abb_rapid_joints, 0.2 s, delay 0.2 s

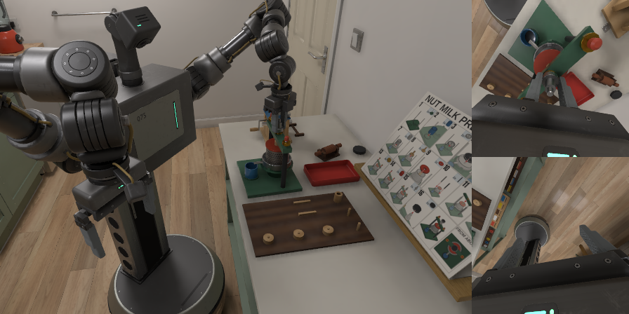R joints -17 142 34 109 -76 48 139, 423 -386 344, 0 0 -100, 0 -100 0, 110. L joints 140 42 -122 128 -71 30 153, 412 293 220, 0 0 -100, 31 95 0, 31. Torso joints 642. Base. Camera 810 -620 768, -44 70 -56, 85 53 -2
T_ROB_R: MoveAbsJ [-16.8,142.4,34.1,108.6,-76.3,48.3,138.9], vmax, fine, tool0;
T_ROB_R: g_MoveTo 110.0;
T_ROB_L: MoveAbsJ [139.9,42.1,-122.1,128.4,-70.9,30.1,153.0], vmax, fine, tool0;
T_ROB_L: g_MoveTo 30.5;
Set_torso [642.2];
Set_base [0.0,0.0,0.0];

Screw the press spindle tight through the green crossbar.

T_ROB_L: MoveAbsJ [139.8,42.1,-122.1,128.1,-71.0,30.2,152.7], vmax, fine, tool0;
T_ROB_L: g_MoveTo 41.5;
